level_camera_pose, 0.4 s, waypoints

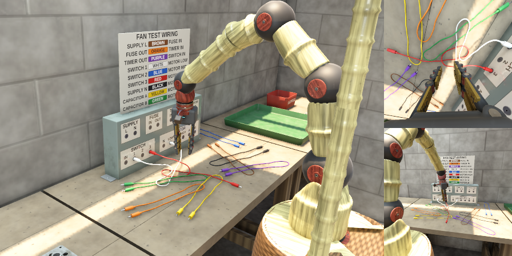R -6 567 1302, 2 99 13, -98 -1 22, 34. Base. Camera 681, 1 35 94, 100 -4 0
R498642575502599513402499522034 B500500500

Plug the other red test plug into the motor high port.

R512642570508599508431500572034
